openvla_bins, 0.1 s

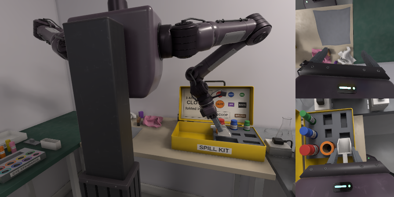R 345 138 759, 48 88 3, -34 22 -91, 41. L -288 -80 1053, 5 97 22, -86 -7 51, 110. Base. Camera 450, -5 -97 -22

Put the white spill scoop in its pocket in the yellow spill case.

134 132 126 128 128 128 80 128 128 128 128 128 128 255 128 128 128
